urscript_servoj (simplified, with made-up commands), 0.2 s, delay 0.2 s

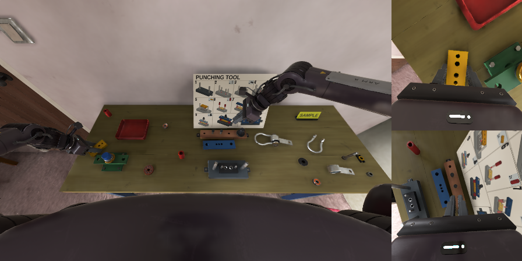R joints 102 57 -114 102 -53 17 -120, 507 -190 154, 9 41 -91, 98 -20 0, 7. L joints 92 85 -127 81 -39 18 -127, 426 532 17, 27 -21 -94, -61 -79 0, 46. Torso joints 775. Base. Head 0 57. Camera 125 2 653, 54 0 -84, 0 -100 0
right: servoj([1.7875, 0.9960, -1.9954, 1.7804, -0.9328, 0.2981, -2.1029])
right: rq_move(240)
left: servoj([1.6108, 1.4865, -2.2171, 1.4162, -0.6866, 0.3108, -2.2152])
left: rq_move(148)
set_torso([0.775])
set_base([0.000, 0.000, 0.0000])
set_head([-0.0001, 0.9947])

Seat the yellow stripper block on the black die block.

right: servoj([1.7876, 0.9983, -1.9958, 1.7813, -0.9323, 0.2982, -2.1043])
right: rq_move(236)
left: servoj([1.7316, 1.6008, -2.0828, 1.5349, -0.9550, 0.2446, -2.2907])
left: rq_move(171)
set_base([0.000, 0.000, 0.0004])
set_head([0.0020, 0.9923])
